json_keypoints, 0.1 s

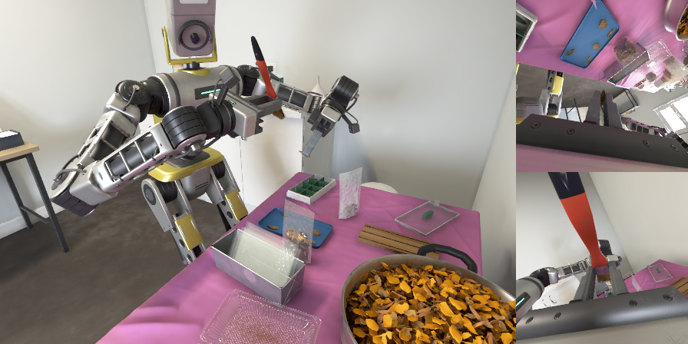R 440 -106 388, 8 100 4, 97 -7 -25, 25. L 425 66 219, -13 -68 -72, 58 -64 50, 8. Base. Camera 845 -591 520, -62 66 -42, 74 67 -4
{"right": {"points": [430.1, -225.7, 383.1, 418.3, -104.7, 393.6, 461.6, -107.8, 382.4]}, "left": {"points": [440.9, 147.1, 305.6, 433.3, 56.6, 225.9, 417.2, 74.6, 212.0]}, "base": [0.0, 0.0, 0.000]}

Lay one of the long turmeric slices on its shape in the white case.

{"right": {"points": [436.5, -238.0, 404.1, 426.2, -117.2, 400.7, 460.1, -119.6, 391.8]}, "left": {"points": [419.9, 159.6, 279.3, 418.4, 89.2, 181.1, 397.5, 105.3, 173.8]}}
